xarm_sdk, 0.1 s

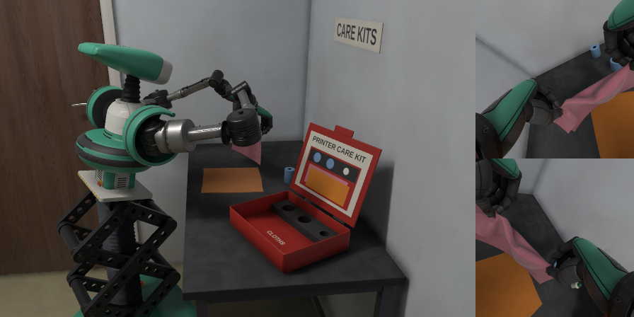R 549 -145 207, 0 2 -100, 100 1 0, 0, tips 20 38 124, 22 53 122, 5 46 116, -11 42 110, -22 45 101. L 582 27 213, 1 -2 -100, -98 21 -1, 0, tips 18 -38 125, 20 -52 121, 5 -45 116, -11 -42 111, -22 -45 101. Base. Camera -413 -1364 716, 53 76 -37, 82 -58 0
right.set_servo_cartesian([549.0, -145.2, 207.1, 179.9, -1.0, 90.6])
right.set_gripper_position(0)
right.move_thumb(20.1, 38.2, 124.4)
right.move_index(21.7, 53.0, 121.6)
right.move_middle(4.7, 45.9, 116.2)
right.move_ring(-10.6, 41.8, 110.5)
right.move_little(-21.9, 45.2, 100.7)
left.set_servo_cartesian([582.5, 26.9, 213.4, -179.3, -0.8, -102.3])
left.set_gripper_position(0)
left.move_thumb(18.3, -38.1, 124.8)
left.move_index(20.4, -52.4, 121.2)
left.move_middle(4.5, -44.7, 115.7)
left.move_ring(-10.7, -42.0, 110.8)
left.move_little(-22.2, -45.2, 101.4)
base.move(0.0, 0.0, 0.0)

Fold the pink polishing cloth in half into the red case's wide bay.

right.set_servo_cartesian([544.4, -202.2, 205.7, 180.4, -1.3, 93.6])
right.move_thumb(20.6, 50.7, 120.2)
right.move_index(20.4, 42.4, 116.5)
right.move_middle(4.9, 43.1, 114.3)
right.move_ring(-10.9, 42.3, 110.4)
right.move_little(-22.5, 45.6, 101.2)
left.set_servo_cartesian([565.4, -27.3, 212.3, -179.3, -1.4, -98.8])
left.move_thumb(19.4, -51.2, 119.7)
left.move_index(20.0, -41.8, 115.6)
left.move_middle(4.7, -43.3, 114.4)
left.move_ring(-10.6, -41.9, 110.8)
left.move_little(-22.3, -45.1, 101.9)
base.move(0.0, 0.1, 0.0)
